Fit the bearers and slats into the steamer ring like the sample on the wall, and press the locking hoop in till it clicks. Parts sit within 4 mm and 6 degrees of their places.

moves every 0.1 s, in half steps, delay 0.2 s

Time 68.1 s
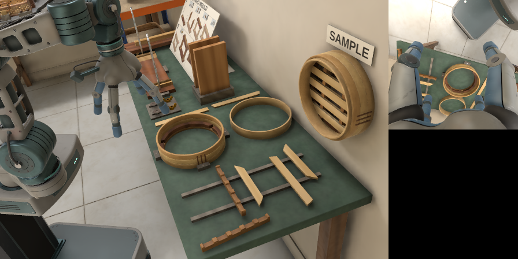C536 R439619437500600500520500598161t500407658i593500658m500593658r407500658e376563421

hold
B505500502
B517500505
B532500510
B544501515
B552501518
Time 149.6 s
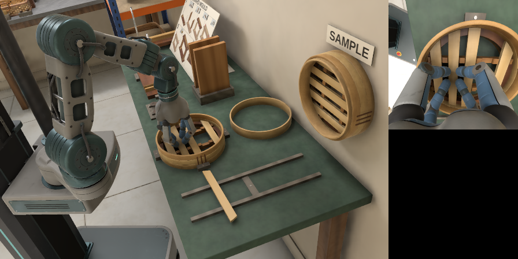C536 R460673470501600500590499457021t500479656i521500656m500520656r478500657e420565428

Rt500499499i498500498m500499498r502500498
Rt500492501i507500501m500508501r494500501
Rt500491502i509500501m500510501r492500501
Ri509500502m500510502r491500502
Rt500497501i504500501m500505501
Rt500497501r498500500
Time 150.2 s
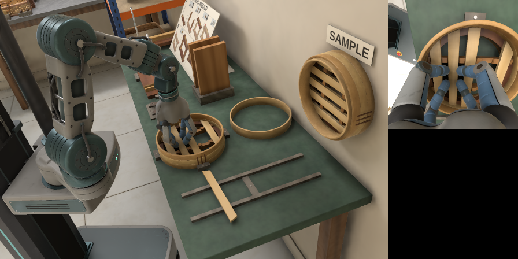C536 R460673470500600500590499457032t500474657i525500657m500525657r475500657e420565428

R500498500i503500501
R498482500t500497501m500504501
R500462496t500497501m500504501
R508442486t500499500i501500500m500501500
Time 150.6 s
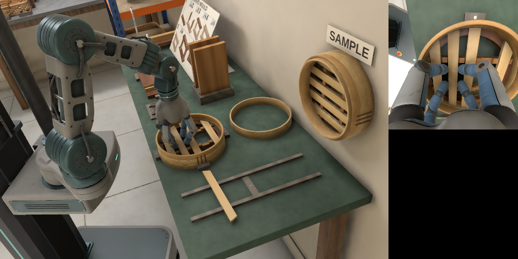C536 R460673470500600500590500457038t500471657i528500657m500528657r471500657e420565427

R518432468t500501500i499500500r501500500
R531444440i499500500m500499500
R543464415
R550484401
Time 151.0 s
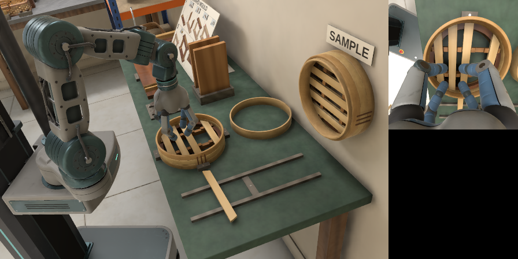C536 R463660465501600500590499457041t500470658i530500658m500530657r471500657e415563422

R552494397
R552500397
R552500399
R552504399
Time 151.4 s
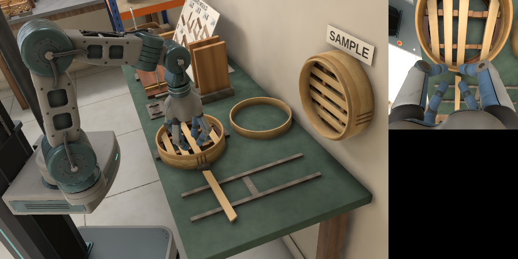C536 R473657444500600500590500457040t500471658i529500658m500529658r471500657e413563415

R550510401
R545524411
R537536427
R523542454
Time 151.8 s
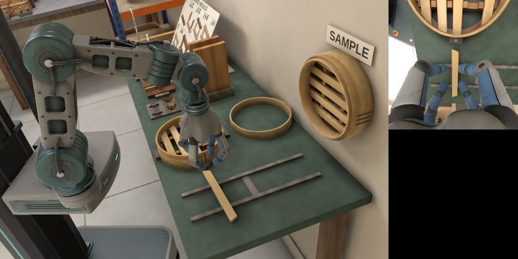C536 R484659423500600500590500457040t500471658i529500658m500529658r471500657e418565411

R512540480e520516492
R504524496
R500508500
hold
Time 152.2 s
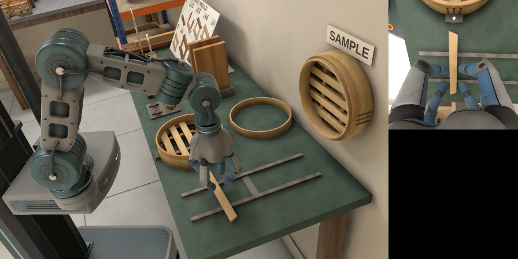C536 R489667414500600500590500457040t500471658i529500658m500529658r471500657e425568409

hold
R500518500t500498500i502500500m500502500r498500500
R500536500
R498542500
